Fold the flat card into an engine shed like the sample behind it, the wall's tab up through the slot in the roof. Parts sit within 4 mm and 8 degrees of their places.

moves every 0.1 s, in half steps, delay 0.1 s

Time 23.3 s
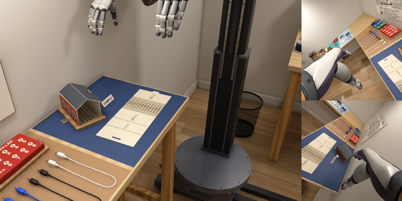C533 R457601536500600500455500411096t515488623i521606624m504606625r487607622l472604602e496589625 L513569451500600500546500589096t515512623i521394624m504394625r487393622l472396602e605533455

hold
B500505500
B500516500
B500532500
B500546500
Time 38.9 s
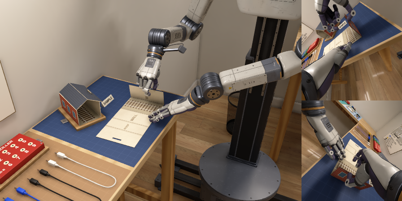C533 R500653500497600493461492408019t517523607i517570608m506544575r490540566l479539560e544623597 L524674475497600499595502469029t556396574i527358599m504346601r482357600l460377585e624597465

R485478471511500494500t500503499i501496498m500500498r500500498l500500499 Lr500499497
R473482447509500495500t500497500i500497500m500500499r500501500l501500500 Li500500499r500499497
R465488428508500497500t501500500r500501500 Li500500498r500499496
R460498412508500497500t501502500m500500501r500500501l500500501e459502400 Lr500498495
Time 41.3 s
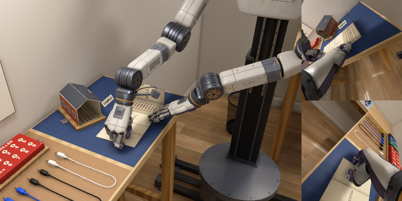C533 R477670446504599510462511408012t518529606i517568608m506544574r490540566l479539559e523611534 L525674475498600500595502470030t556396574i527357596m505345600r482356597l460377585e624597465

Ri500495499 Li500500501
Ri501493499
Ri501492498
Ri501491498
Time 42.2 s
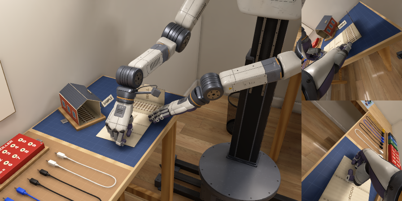C533 R477670449504599511462511408008t518529606i519559606m506544574r490540566l479539559e523612537 L525674475498600499595502469030t556396574i527356597m504345600r482355597l460377585e624597465

R499480498502500499500i499505501 Lm501530524
R500476503505500496500
R499470508508500497500
R500468513509500495500
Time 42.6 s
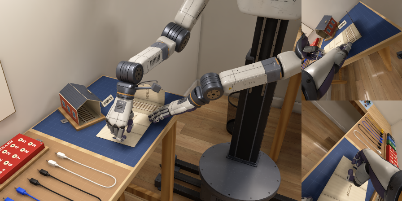C533 R478665450505599512462514409010t518529606i518564607m506544574r490540566l479539559e523612537 L525674475498600499595502469030t556396574i527356597m505345600r482355597l460377585e624597465

R504470517512500496500
R501480507509500495500
R491498479506500498500
R481518457
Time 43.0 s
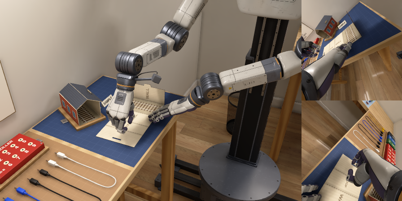C533 R479659453508598518462520410010t518529606i518564607m506544574r490540566l479539559e521610536 L525674475498600499595502469030t556396574i527356597m504345600r482355597l460378585e623597465

R477532449
R480538459
R488538476
R495532494
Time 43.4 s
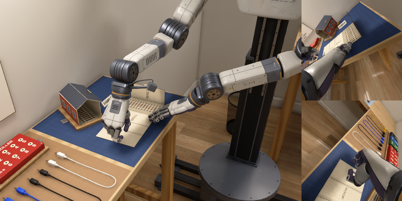C533 R475665444508598519462521410010t518529606i518564607m506544574r490540566l479539559e520604526 L525674475498600499595502469030t556396574i527356597m505345600r482355597l460377585e624597465

R498522507
R502514512 Li500501501
R502510516 Lr501501500
R502494516505500496500
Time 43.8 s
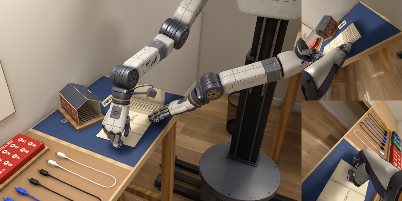C533 R476668446508598519462520410010t518529606i518564607m506544574r490540566l479539559e521606529 L525674475498600499595502469030t556396574i527357597m504345600r482355597l460378585e624597465

R502474516517500492500 Lr501500500
R502462512525500490500t500505500i501496500
R503466513531500488500
R503480513527504489500i500496500 Lr499500500
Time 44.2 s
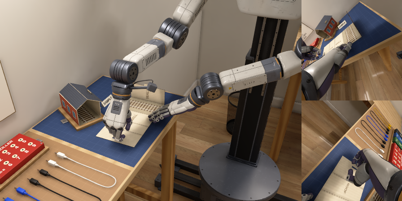C533 R477662450512595530463532413007t518531606i518562607m506544574r490540566l479539559e519602526 L525674475498600499595502469030t556396574i527357597m504345600r483355597l460377585e623597465

R502492509517512492500t500502500i500496500
R502502509506516495500i500496500
R500502513500514500500t500498500i501496500
R502500519491508505500t500496500i501495500
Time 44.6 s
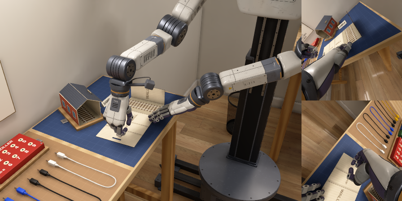C533 R479660453520591538459543419001t518534606i519557608m506544574r490540566l479539559e519602525 L525674475498600499595502469030t556396574i527357597m504345600r482355597l460377585e623597465

R505498522480504511500
R506498523470500514500i500496500
R506498523467500516500t500503499i500500499
R507502522467500516500t500507498i500497498m500500498r500500498l500500498
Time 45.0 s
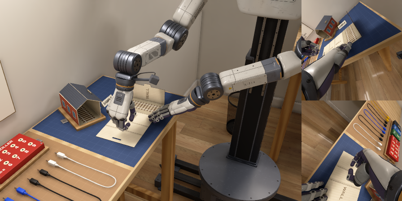C533 R480658457513596523454526415003t518531606i519553608m506544574r490540566l479539559e522613541 L525674475498600500595502469030t556396574i527357597m504345600r482355597l460377585e624597465

R506504521467500516500t500505500i500498500m499500500r499500500l501500500
R505504519471500515500t500504501m500500501r500500501l500500501
R501502514476500512500t500503501m500500501r500500501l500500501
R501504507483500508500t500504500
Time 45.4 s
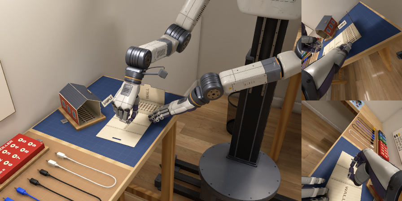C533 R482658460501600502452502412000t518537606i519551608m506543574r490540566l479539560e528620555 L525674475498600500595502469030t556396574i527357597m504345600r482355597l460377585e623597465

R497504502t500504500
Rt500505500
Rt500501499i500498499m500500499
Rt500502498i500497498m500500497r500500497l501500498
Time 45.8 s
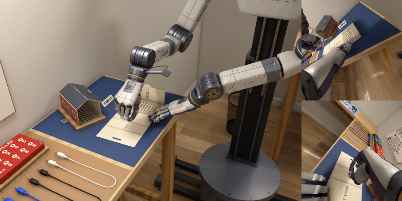C533 R482658461498600496452496412000t518540607i519552608m506543574r490540566l478539560e529621557 L525674475498600499595502469030t556396574i527357597m504345600r482355597l460378585e623597465

Rl501500497
Rm500500497r500500497
Rm500500497r500500497l500501498
Rr500501498l500501498
R496506495m500500498r500501498
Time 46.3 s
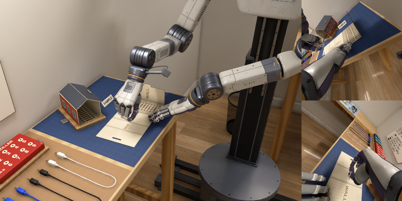C533 R482658461498600497452496412000t517540606i519551607m507544569r490540562l479540556e529621557 L525674475498600499595502469030t556396574i527357597m504345600r482355597l460377585e623597465

R493508495
R493510495
hold
Rt500501499
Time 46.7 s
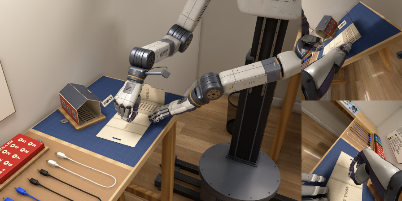C533 R482659461498600497452496412000t517539606i519551607m507544568r490541561l479540555e529621557 L525674475498600499595502469030t556396574i527357597m504345600r482355597l460377585e624597465

hold
Ri500498499
R495502494503500498500i500499499
R493496488511498494500t500497500i499504500m500500502r500500502l500500501
R488490479520496489500t500492501i499511500m500501503r500499504l500499503
R483486470527494486500t500490501i498513501m500501504r500499505l500498503
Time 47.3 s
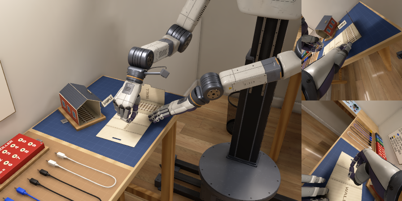C533 R481658459502600503453504412000t517536606i519555607m507544570r490541563l479540556e526619552 L525674475498600499595502469030t556396574i527357597m504345600r482355597l460377585e623597465

R480484462532492485500m500500502r500499503l501499503
R478484453533490484500t500496500m500500502r500500502l500500502
R478488453530490486500
R478492453523492490500m500500502
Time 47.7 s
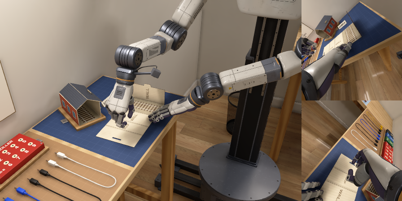C533 R478654452511596525460527412011t517529607i517565608m507544573r490540566l478539559e519607534 L525674475498600499595502469030t556396574i527357597m504345600r482355597l460377585e624597465

R481502457512494496500
R482518461497498502500 Li500500501
R485540468485500507500
R487560477475500510500
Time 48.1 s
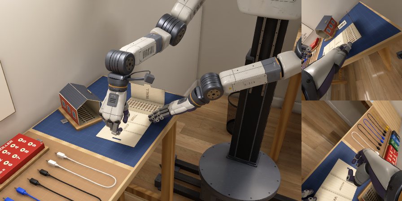C533 R475656445511596526462528412011t517529607i517565608m507544574r490540566l478539560e518600525 L525674475498600499595502469030t556396574i527356597m504345600r482355597l460377585e624597465

R492572486472500510500 Li500502502
R494572492478500507500 Li500503503
R496560495488500504500 Li500502502
R498542497 Li500500499
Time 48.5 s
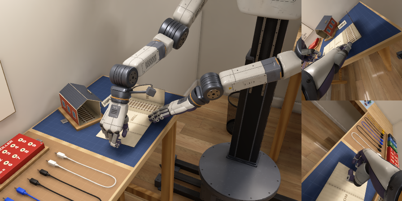C533 R474668443506599512462513409011t517529607i517565608m507544574r490540566l478539560e520605528 L525674475498600499595502469030t556396574i527357598m504345600r482355597l460377585e624597465

R498526501498500501500 Li500499498
R499512508 Li500499499
R502512516
R505512522 Li500501501
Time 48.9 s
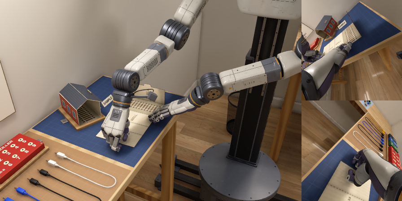C533 R475671444504599510462511408011t517529607i518565608m507544574r490540566l478539560e522607530 L525674475498600499595502469031t556396574i527355596m504345600r482355597l460377585e623597465

R505510522
R505510522
R504510517
Ri500498500
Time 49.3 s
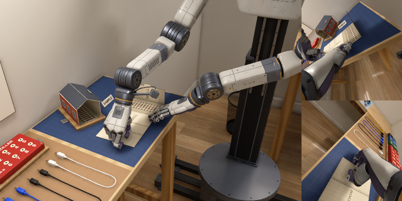C533 R476670447504599510461511408012t517529607i517568609m507544574r490540566l478539560e522610535 L525674475498600499595502469030t556396574i527357596m504345600r482355597l460377585e623597465

hold
Rt500501500i501494499
Rt500501500
Ri501493499
R500514510i501492498
R502512516i501492498
R502508519i501491497
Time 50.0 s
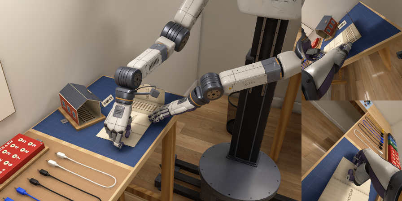C533 R476670447504599510461510408012t517529607i517569609m507544574r490540566l478539560e523611536 L525674475498600500595502469030t556396574i527357596m505345600r482355597l460378585e624597465

R502502516i502489497
R501492514i502488496 Li500501501
R500482510503500498500i502488495 Li500500501
R502478512508500497500i502488495 Lm497530524
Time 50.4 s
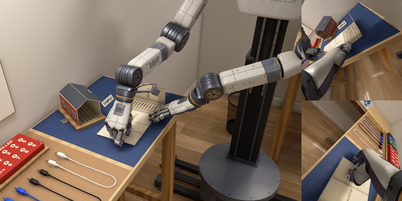C533 R477668449504599510461511408011t517529607i517567609m507544574r490540566l478539560e522612538 L525674476498600500595502468030t556396574i527357597m510345600r482355597l460377585e624598465

R503474510509500495500i502489495
R505470516512500496500i502490495 Li500499499m495530524
R506472521513500494500 Li499500500m493530524
R500488503 Li500499499m492530524
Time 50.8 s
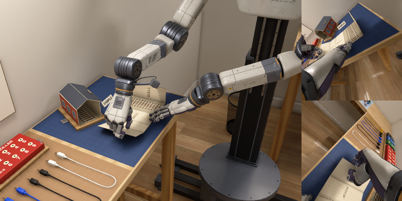C533 R478661451506599515461517409008t517530607i518560606m507544574r490540566l478539560e521611538 L525674476498600500595502468030t556396574i527356596m512345600r482355597l460377585e624598465

R486504473i499503502 Lm491530524
R477522452i498507504 Lm491530524
R477532449502500499500i498507503 Lm491530524
R484540464 Lm490530524
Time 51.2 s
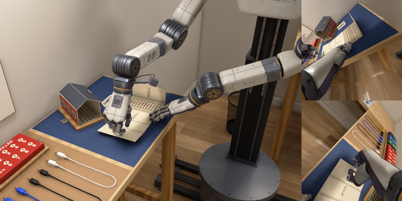C533 R476662447508598518462520410008t517530607i518562607m507544574r490540566l478539560e520605529 L525674476498600500595502468031t556396574i527355595m510345600r482355597l460377585e624598465

R491538482
R496530498i500501500 Lm489530524
R498520507 Lm489531524
R500512513 Lm489531524
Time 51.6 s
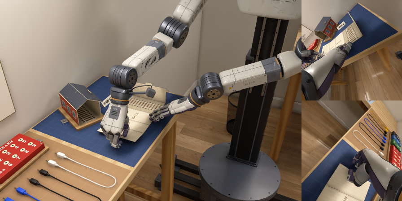C533 R475668444508598519462520410010t517530607i518564608m507544574r490540566l478539560e520604527 L525674476498600500594502467031t556396574i527355595m508345600r482355597l460377585e624598465

R502508516502500499500 Lm488531524
R503492513509500495500 Lm488531524
R502472512519500492500t500503500i500497500 Lm487531524
R502462509527500489500t500505500i500495500
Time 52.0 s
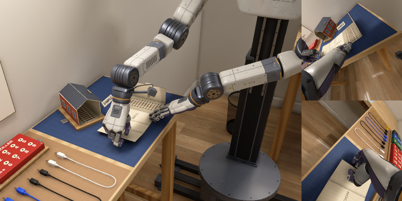C533 R476667448510597522462524411010t517530607i518565608m507544574r490540566l478539560e520605528 L525674476498600499594502467031t556396574i527355595m506345600r482355597l460377585e624598465

R502470512533500487500
R502486512524506488500i500495500
R499498508515514493500i500495500 Lm488531524
R500506510503516498500t500501500i500495500
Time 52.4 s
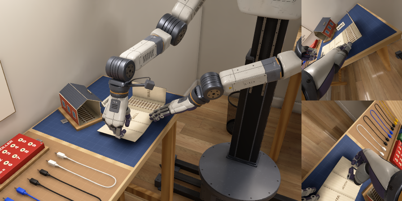C533 R478660452517591538462542417002t517535607i518559608m507544574r490540566l478539560e518599524 L525674477498600499594502466031t556396574i527355595m505345600r482355597l460377585e624598465

R500502510497512500500t500502500i500495500
R502502516487508506500t500503500i500495500
R503498520477504513500t500503500
R506500523470500517500t500503500i500497500
